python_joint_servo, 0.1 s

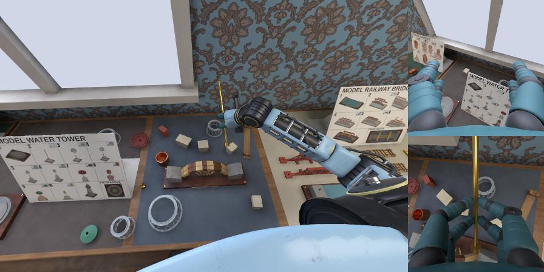R joints 13 51 -26 119 34 -66 136, 520 -242 208, 60 12 -79, -2 -98 -17, 2, tips 19 -9 130, 19 9 131, -19 9 131, -19 -9 131. L joints -9 52 51 127 56 -74 102, 470 500 509, 91 16 -38, 17 -98 0, 112, tips 19 66 131, 19 -66 131, -19 -66 131, -19 66 131. Torso joints 790. Base. Head -18 54. Camera 122 -22 721, 56 -18 -81, -31 -95 0
right.servo_j([0.223, 0.893, -0.459, 2.071, 0.598, -1.153, 2.372])
right.gripper.move(0.002)
right.move_thumb(0.019, -0.009, 0.130)
right.move_index(0.019, 0.009, 0.131)
right.move_middle(-0.019, 0.009, 0.131)
right.move_ring(-0.019, -0.009, 0.131)
left.servo_j([-0.166, 0.904, 0.888, 2.215, 0.973, -1.284, 1.780])
left.gripper.move(0.112)
left.move_thumb(0.019, 0.066, 0.131)
left.move_index(0.019, -0.066, 0.131)
left.move_middle(-0.019, -0.066, 0.131)
left.move_ring(-0.019, 0.066, 0.131)
torso.move(0.790)
base.move(0.000, 0.000, 0.000)
head.move(-0.315, 0.943)

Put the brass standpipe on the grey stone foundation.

right.servo_j([0.239, 0.845, -0.508, 2.187, 0.409, -1.096, 2.376])
right.gripper.move(0.000)
right.move_thumb(0.019, 0.004, 0.124)
right.move_index(0.019, -0.012, 0.119)
right.move_middle(-0.019, -0.011, 0.119)
right.move_ring(-0.019, 0.012, 0.119)
left.servo_j([-0.166, 0.903, 0.889, 2.215, 0.974, -1.283, 1.778])
head.move(-0.315, 0.941)
